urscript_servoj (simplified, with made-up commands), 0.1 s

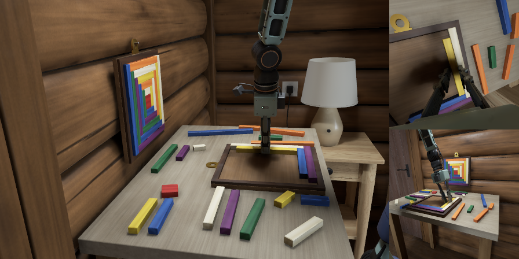R joints 2 46 -13 121 -30 12 18, 414 -171 45, 0 -27 -96, 0 -96 27, 26. Torso joints 443. Base. Camera 375 802 403, 24 -92 -30, -97 -24 -5
servoj([0.0367, 0.8061, -0.2332, 2.1156, -0.5189, 0.2040, 0.3094])
rq_move(207)
set_torso([0.443])
set_base([0.000, 0.000, 0.0000])

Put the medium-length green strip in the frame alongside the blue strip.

servoj([0.0400, 0.7757, -0.2245, 2.1263, -0.5119, 0.2229, 0.3074])
